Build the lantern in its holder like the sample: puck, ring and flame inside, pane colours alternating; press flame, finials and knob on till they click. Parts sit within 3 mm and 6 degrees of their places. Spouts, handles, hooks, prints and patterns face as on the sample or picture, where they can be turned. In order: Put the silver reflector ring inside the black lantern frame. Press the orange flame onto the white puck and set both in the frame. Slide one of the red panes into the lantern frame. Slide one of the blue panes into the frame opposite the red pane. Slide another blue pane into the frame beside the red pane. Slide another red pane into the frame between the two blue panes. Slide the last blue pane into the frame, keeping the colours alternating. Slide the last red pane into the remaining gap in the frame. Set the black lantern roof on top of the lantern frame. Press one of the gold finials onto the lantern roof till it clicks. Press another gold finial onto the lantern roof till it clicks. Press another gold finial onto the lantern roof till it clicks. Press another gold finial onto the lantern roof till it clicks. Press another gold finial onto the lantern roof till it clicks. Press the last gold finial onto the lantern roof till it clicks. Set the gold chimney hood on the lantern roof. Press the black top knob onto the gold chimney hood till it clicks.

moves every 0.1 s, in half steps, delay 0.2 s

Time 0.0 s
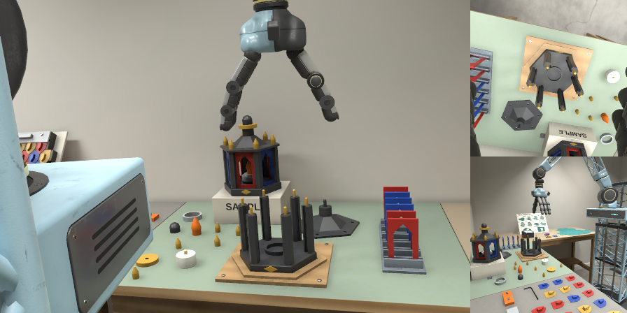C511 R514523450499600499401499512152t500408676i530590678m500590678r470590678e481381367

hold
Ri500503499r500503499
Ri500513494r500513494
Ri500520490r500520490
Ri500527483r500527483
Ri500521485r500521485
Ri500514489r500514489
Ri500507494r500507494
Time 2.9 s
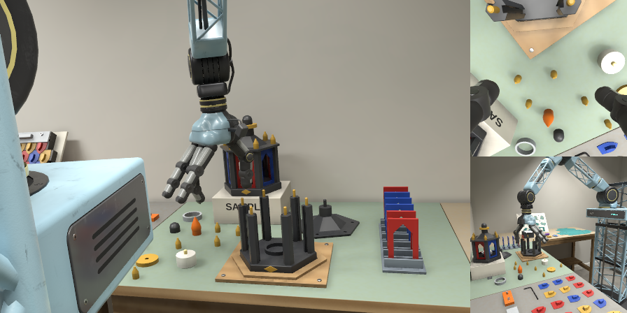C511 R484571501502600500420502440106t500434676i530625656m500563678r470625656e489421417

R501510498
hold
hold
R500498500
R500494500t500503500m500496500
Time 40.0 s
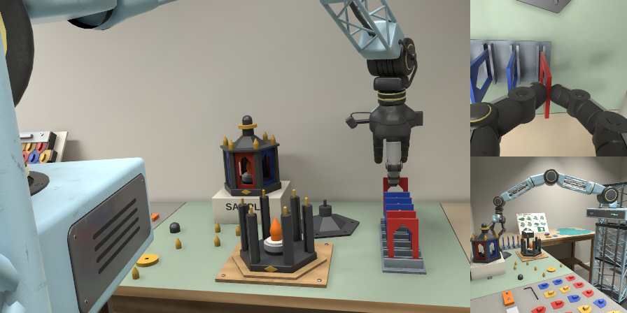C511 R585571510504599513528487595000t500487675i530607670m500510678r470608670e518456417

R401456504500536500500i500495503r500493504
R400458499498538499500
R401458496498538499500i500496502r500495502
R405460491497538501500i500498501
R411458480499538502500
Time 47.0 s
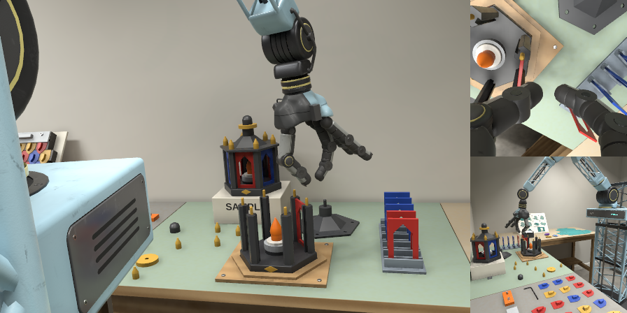C511 R535560483512599504591487541012t500481675i530624657m500517678r470621660e475411414

R576512526502460501500r500503497
R576512524502462501500r500503497
R576512524502462501500r500501499
R574514525500462500500
R576512526501462498500
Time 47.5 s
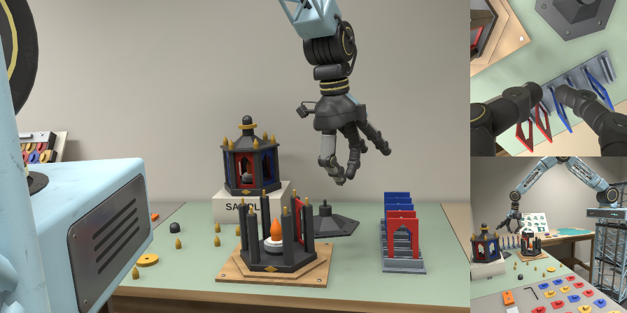C511 R554563489509599508571488569012t500481675i530624657m500517678r470624657e493420413

R576510526503462499500
R574512525502460501500
R571512522502464501500
R561514520500468500500
R544514514501478498500
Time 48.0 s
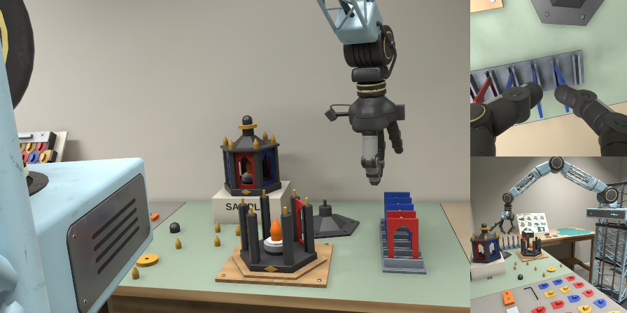C511 R573566496505599510544488589012t500481675i530624657m500517678r470625657e511434412

R521520508501488498500
R508518503
R499512502
hold
hold
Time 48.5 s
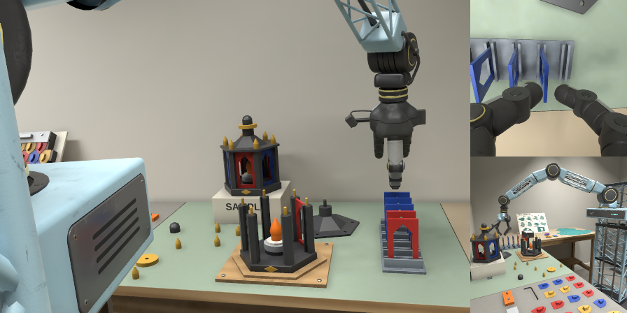C511 R582571499504599511528488595012t500481675i530624657m500517678r470625657e518445412

hold
R498506499502500501500
R498514499
R498524499
R497530501t500501500m500498500
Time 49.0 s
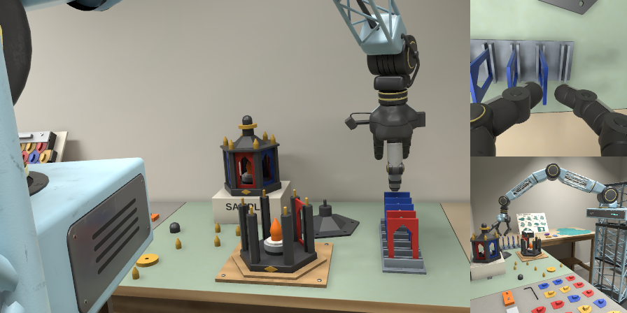C511 R582572499504599512528488595012t500481675i530624657m500517678r470625657e518445412

R498528499t500504500m500495500
R500520500
Rt500504501m500495500
R500502500t500504501m500495500
Rt500504500m500495500
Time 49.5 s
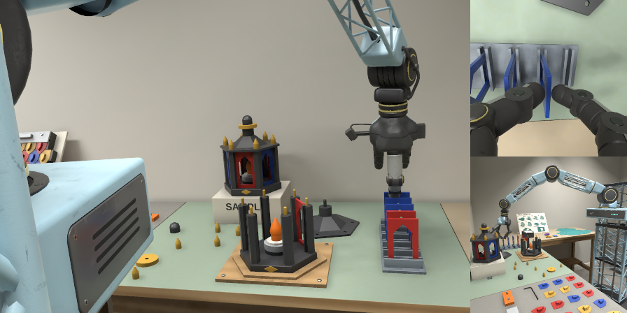C511 R582578499503599512528487595005t500484675i530624657m500513678r470625657e519448412

Rt500502499m500496498r500499501
Rt500506497i500495504m500489495r500495505
Rt500510495i500493506m500483492r500493506
Rt500511495i500492506m500483492r500493506
R500494500t500511495i500492506m500482492r500492506
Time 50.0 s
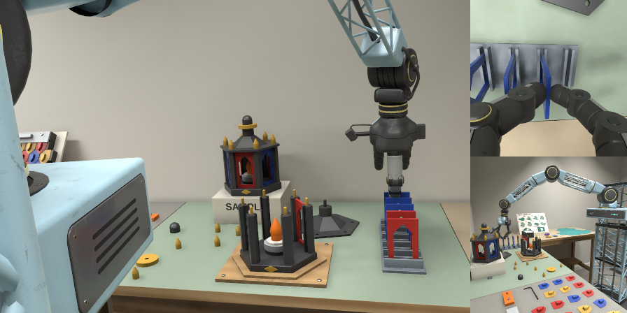C511 R582578499504599512528487595000t500486676i530622659m500510678r470622659e519449412

R500484500i500492506r500492506
R498466499500498500500i500492505r500492506
R496448499i500492505m500483492r500492505
R483442500500490500500i500492505r500493505
R463450501500476500500i500492505r500495503
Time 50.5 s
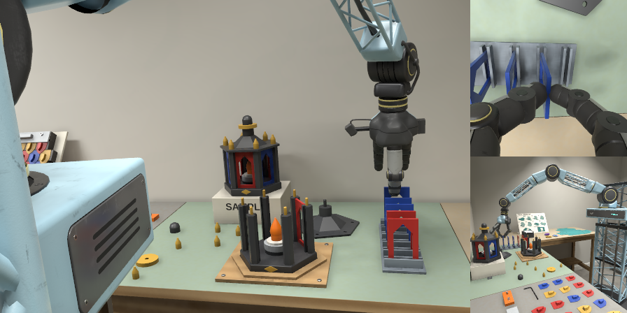C511 R582574499503599512527487595000t500487675i530609668m500510678r470611668e519447412

R444460503499466502500i500492504r500496502
R439462503500462500500i500492504r500499500
R437462502500460500500i500493503r500498501
R435462502500460500500i500496502r500496502
R435462502499460502500
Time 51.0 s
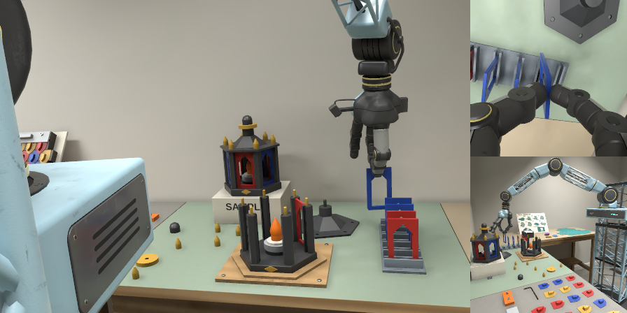C511 R571562500501599513503487599000t500487675i530598675m500510678r470604672e516435408

R435462502497460501500
R437462502497460501500r500497501
R437462504500460500500
R437462502500460500500r500497501
R437462502500460500500r500497501
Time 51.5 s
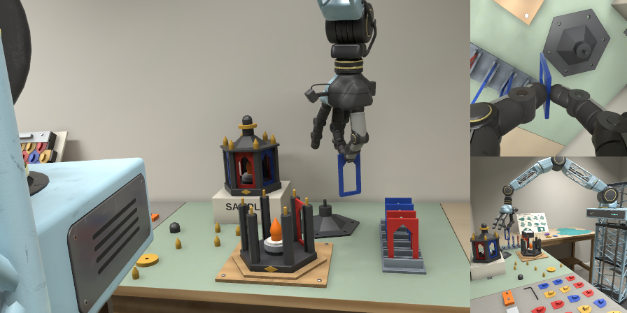C511 R554553500496599512468487594000t500487675i530595676m500510678r470598675e512425404

R436464500499460502500
R437466496499462502500
R442470489499462502500
R442476485500460500500
R444482479500460500500
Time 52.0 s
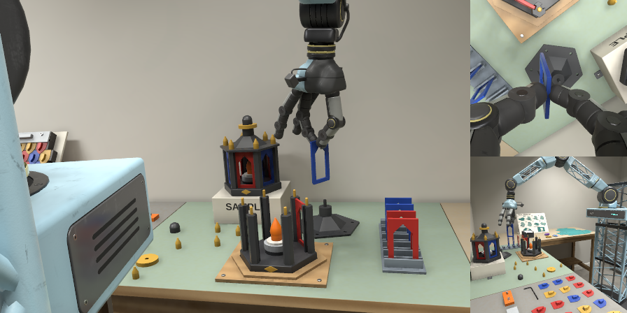C511 R538544500492599510438487577000t500487675i530595676m500510678r470595676e508417400

R447488470499460502500
R451490465499460502500
R452494461497460501500
R451494460498460499500
R449496458500460500500
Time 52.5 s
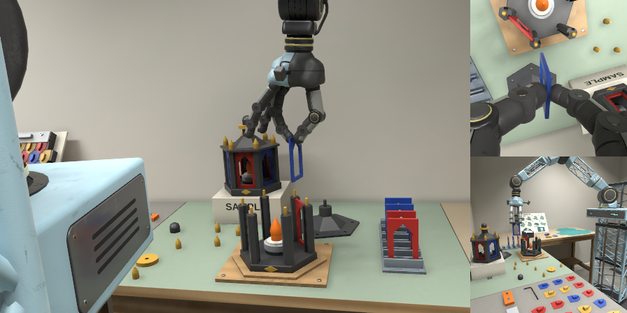C511 R525540493489599507415487551000t500487675i530595676m500510678r470595676e507410394

R452496457499460502500
R453494459499460502500
R452496461499460502500
R451496460500462500500
R449496458498460499500
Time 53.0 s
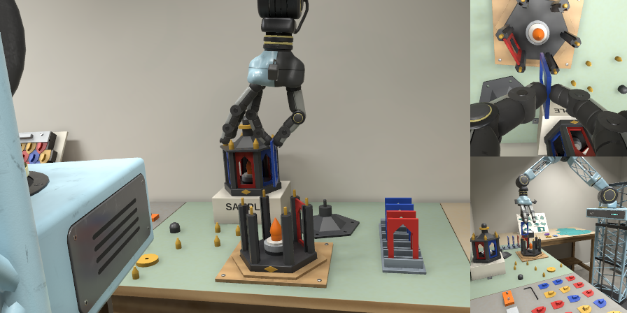C511 R512539483487599503402487518000t500487675i530595676m500510678r470595676e506404387

R449496458498460499500
R454498462499464502500
R461502467499468502500
R472510477499476502500
R484520490
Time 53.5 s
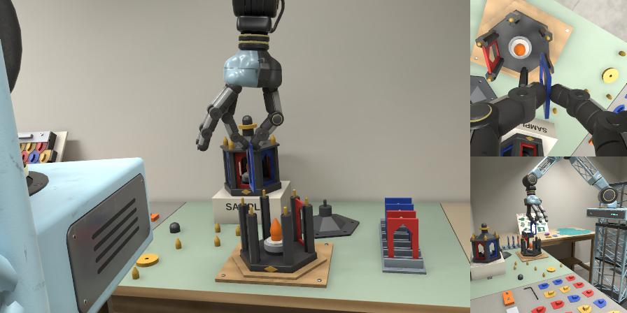C511 R500538472487599499402487484000t500487675i530595676m500510678r470595676e504399382

R497520497
R501512498
hold
hold
hold
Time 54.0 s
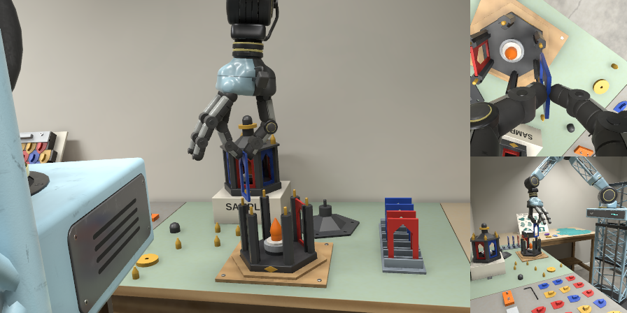C511 R497541470486599497404486477000t500487675i530595676m500510678r470595676e504400382

R502500501
hold
R500500500
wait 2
R500506500499500497500
R500514500
R497520501
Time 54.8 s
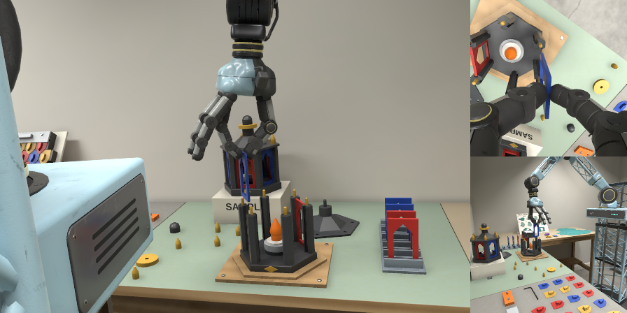C511 R497542470487599497404486477000t500487675i530595676m500510678r470595676e504400382

R497520501
R500520500
R500520500
R500518500
R500516500
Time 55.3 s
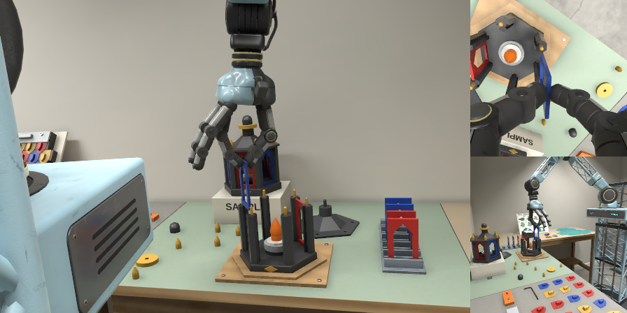C511 R497546470487599497404487477000t500487675i530595676m500510678r470595676e505402385

hold
R501508498
hold
hold
hold
R500502500
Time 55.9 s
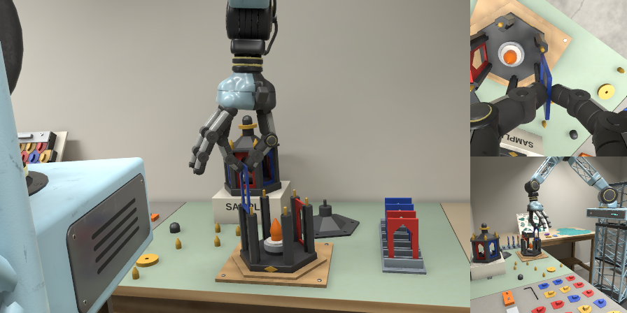C511 R497548470488599497404487477000t500488675i530595676m500510678r470595676e505403386

R500494500
R500480500
R500468500
R501470498
R500480500
R499490502
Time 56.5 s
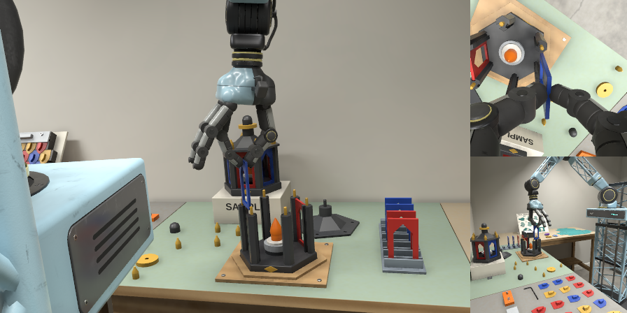C511 R497545470488599497404487477000t500487675i530595676m500510678r470595676e504401384

hold
hold
hold
R500506500
R500514500
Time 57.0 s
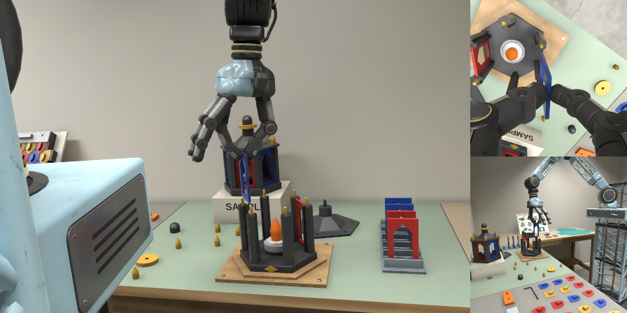C511 R497542470488599497404487477000t500487675i530595676m500510678r470595676e504400383

R500520500500498500500
R500520500
R500520500
R500520500
R500518500
